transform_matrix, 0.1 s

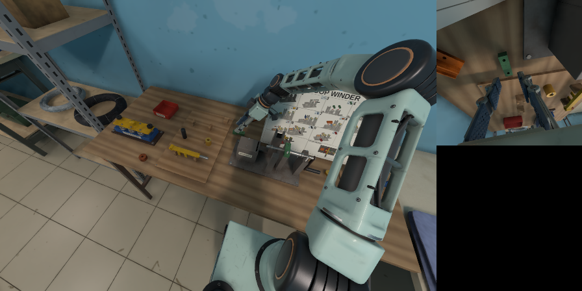R 558 253 54, -5 47 -88, -99 -12 -1, 40. Base. Camera -11 160 641, 56 21 -80, 34 -94 0
matrix: 0.112 -0.993 -0.047 0.558 -0.875 -0.121 0.468 0.253 -0.470 -0.011 -0.882 0.054; gripper: 0.040
base: 0.000 0.000 0.000

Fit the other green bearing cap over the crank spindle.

matrix: 0.112 -0.993 -0.047 0.558 -0.876 -0.121 0.468 0.255 -0.470 -0.011 -0.883 0.048
